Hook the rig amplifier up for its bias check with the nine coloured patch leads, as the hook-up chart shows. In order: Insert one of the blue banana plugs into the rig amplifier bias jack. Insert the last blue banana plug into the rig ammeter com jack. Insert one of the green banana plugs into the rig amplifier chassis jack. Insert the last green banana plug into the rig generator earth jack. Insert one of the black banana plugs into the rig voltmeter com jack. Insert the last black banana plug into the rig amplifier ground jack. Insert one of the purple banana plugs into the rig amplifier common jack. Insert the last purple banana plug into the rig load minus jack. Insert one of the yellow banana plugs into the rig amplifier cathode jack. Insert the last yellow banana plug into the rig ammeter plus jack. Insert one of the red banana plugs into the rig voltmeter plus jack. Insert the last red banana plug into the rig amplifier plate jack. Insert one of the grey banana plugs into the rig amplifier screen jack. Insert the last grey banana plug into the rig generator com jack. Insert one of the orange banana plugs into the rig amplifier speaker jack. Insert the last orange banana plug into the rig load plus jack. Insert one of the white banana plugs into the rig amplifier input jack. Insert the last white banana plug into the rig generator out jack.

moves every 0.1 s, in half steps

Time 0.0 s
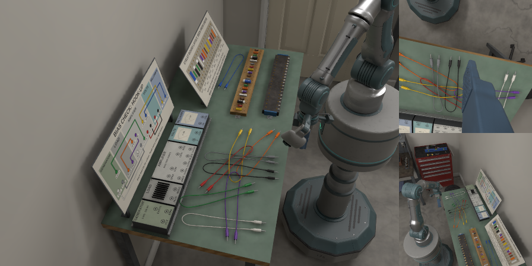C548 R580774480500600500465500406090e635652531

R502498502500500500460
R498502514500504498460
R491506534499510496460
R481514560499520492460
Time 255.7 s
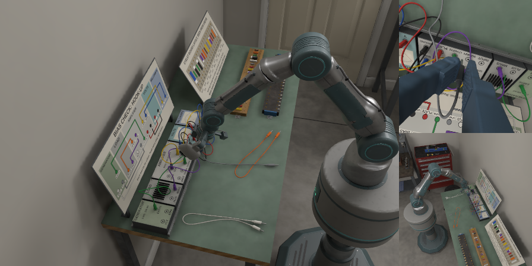C548 R480794491469595510470501405009e571669474

R427538489494508525500
R455560499496506515500
R479562505497504509500
R489548506
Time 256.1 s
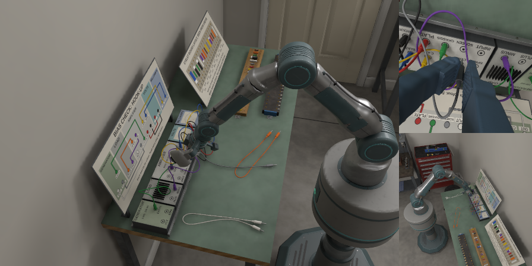C548 R470805491461592509466495406009e563677475

R493538505
R490536502
R488532502
R490524500
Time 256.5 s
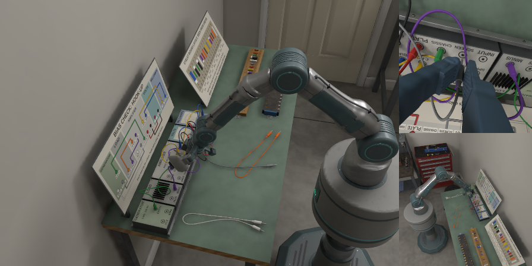C548 R468812491461592509466495406009e558682476

R496512501
R500502500
hold
hold
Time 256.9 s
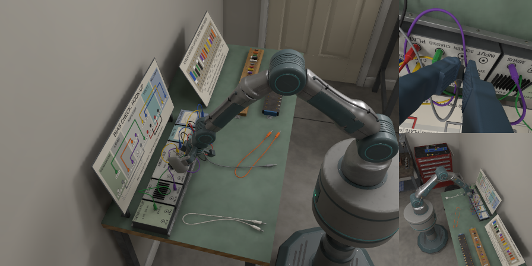C548 R467813491461591509466495406009e557684476

R502502500
R502506502
R502508502
R504510501
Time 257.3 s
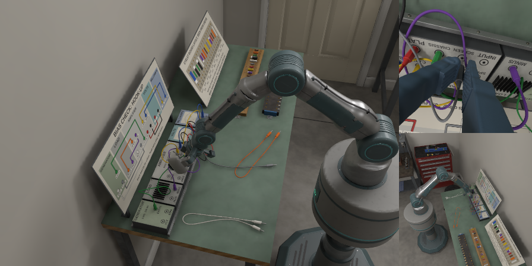C548 R467815491461591509466495406009e556685476

R504512499
R504516499
R502518500
R502522500
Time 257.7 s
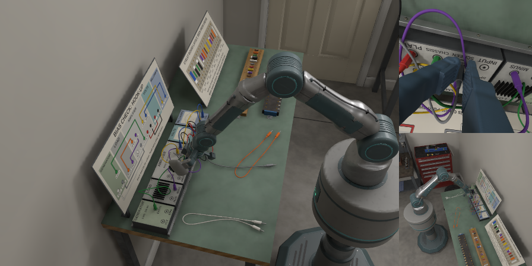C548 R467818491460591509467495406009e555686476

R500526500
R502526500
R502526500
R502516500
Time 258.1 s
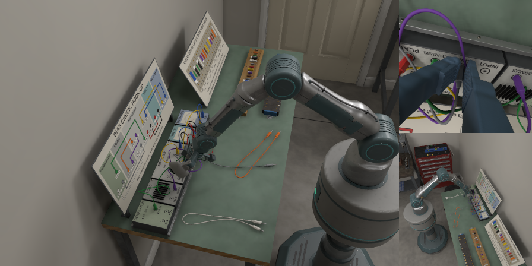C548 R467820491459591510467495406009e553688476

R504506499
R506498499
R506496499
R504494499
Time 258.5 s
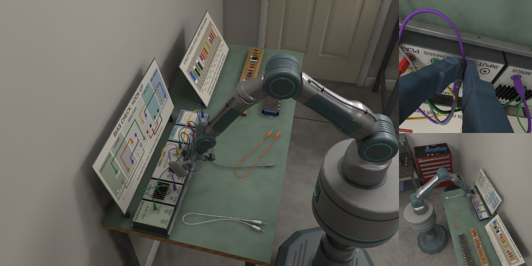C548 R467820491460591509467495406010e554688476

hold
hold
R504494499500500500510
R504494499500500500506
hold
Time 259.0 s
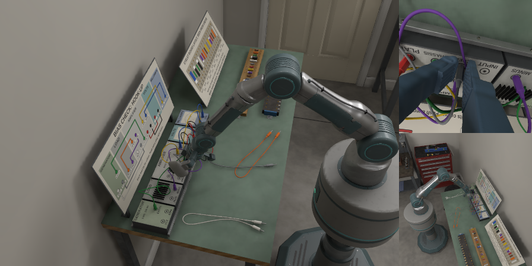C548 R467820491461592509467495406017e554687476

hold
R506488499
R510468497
R519440493
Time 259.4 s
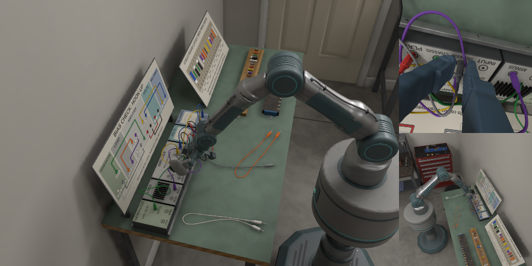C548 R468817491461592509466495406016e555685476

R529414491502498500500
R545402489505494493508
R557400491507488483500
R574422495508484474500
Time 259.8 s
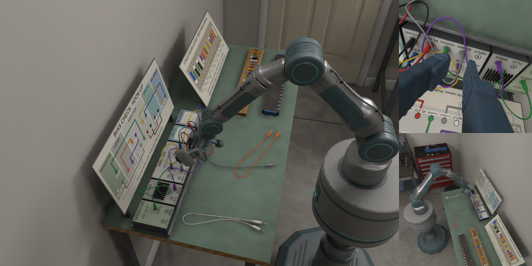C548 R478797489466594511472501404024e567673473

R592452504507484467500
R601484511506486463500
R602504517504488461500
R598514517504490459500
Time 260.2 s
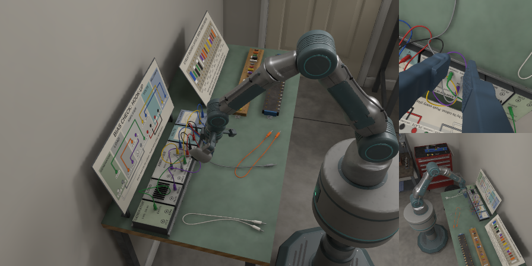C548 R497794491488599512483510402024e574667473

R594516518502490459500
R592518516500490458500
R592518516500490458500
R588518517498492458500
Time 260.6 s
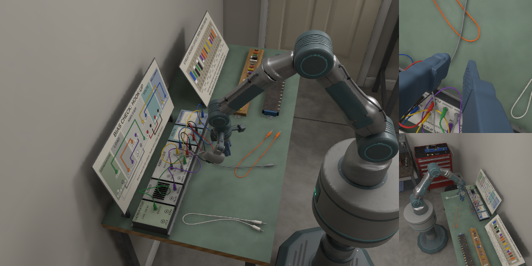C548 R515798494515598513493514401024e573668474

R585516515498492460500
R583516516496494458500
R583516516496494458500
R579516516494494458500
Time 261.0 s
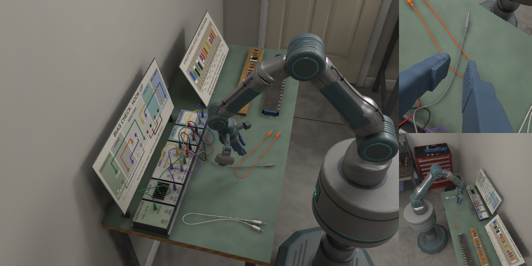C548 R531801497541591511501512401024e569672477

R577516514492496459500
R575514515492498459508
R573514515492498461500
R569518514490498461500
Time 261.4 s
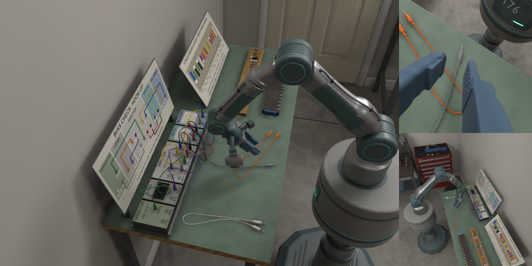C548 R545805500564577507505505400032e562679481

R565522512488498461500
R558530511488498461500
R552538508488498461500
R539550506488498461500
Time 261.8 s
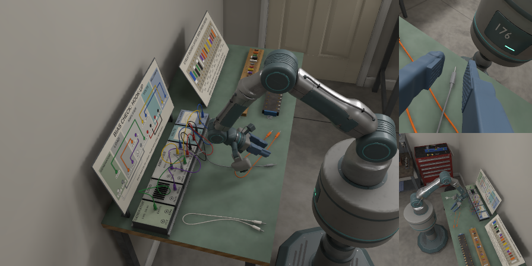C548 R556812502582557502507494400032e553691487

R525560504486496464500
R512564502489496469500
R508558501493498481500
R506538499497498490500
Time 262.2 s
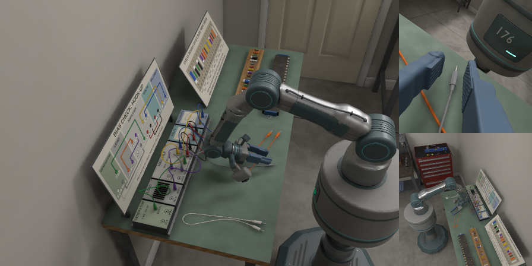C548 R559824503591541500506486401032e543712490

R506516499
R502502500
hold
hold
hold
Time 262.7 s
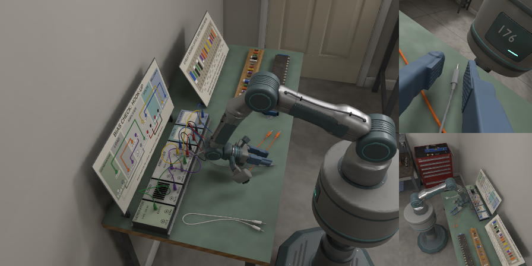C548 R559825503592540501507486401032e543715491

R506506499500498500487
R510516498500498500486
R510520498
R508520499
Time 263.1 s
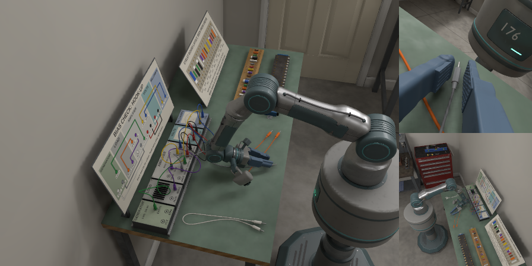C548 R560828503592540501508486401018e542717491

R504514501
R505510503500500500497
R503508504
R504506501
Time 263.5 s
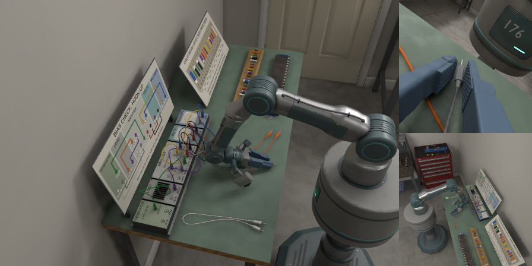C548 R561830503592540501508486401014e541719491

R502506500
R502504500498500502486
hold
hold
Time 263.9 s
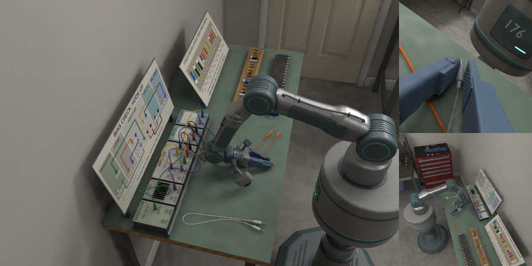C548 R561831504592540501508485401009e541719491

R502504498500500500500
hold
hold
R499482496501500504500
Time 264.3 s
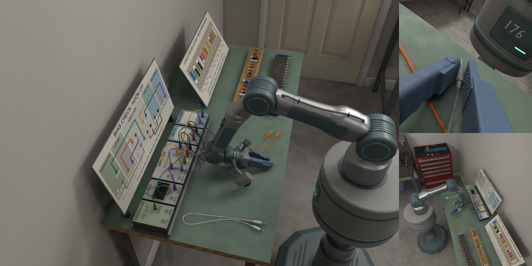C548 R561831504592539502508486401009e541720491

R497456492505500507500
R492430489515498516500
R490420487524498523500
R479424481528496526500
